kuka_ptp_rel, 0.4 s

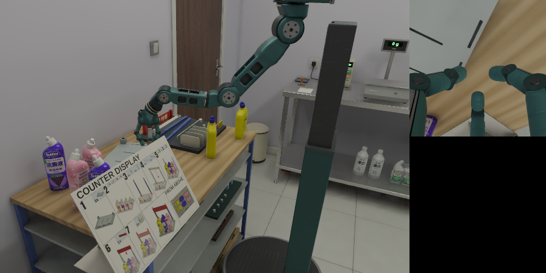R joints -25 33 64 -7 -55 -162, 587 237 123, 1 10 -99, -98 -18 -3, 34, tips 0 -25 153, 22 13 153, -22 13 152. Torso joints 838. Base. Camera -139 1268 718, 37 -84 -41, -91 -41 2

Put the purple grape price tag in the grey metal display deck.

PTP_REL {A1 1.15, A2 -1.08, A3 -11.50, A4 -4.29, A5 15.59, A6 -1.34}
